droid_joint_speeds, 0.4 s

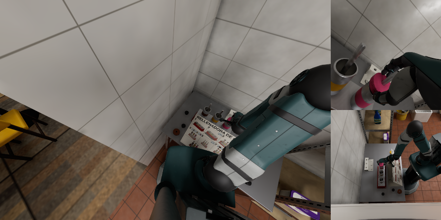R joints 28 29 146 -43 1, 435 -186 229, 18 -9 -98, 86 -48 20, 47, tips 15 16 124, 24 76 126, 6 79 126. Torso joints 755. Base. Camera 5 189 931, 49 12 -86, 24 -97 0

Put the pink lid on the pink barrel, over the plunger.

[0.00, 0.01, -0.02, 0.05, 0.00, 0.67, 0.000, 0.000, 0.000, 0.000, 0.000, 0.000, 0.000, 0.000, 0.000, 0.000, 0.000, 0.000, 0.000]
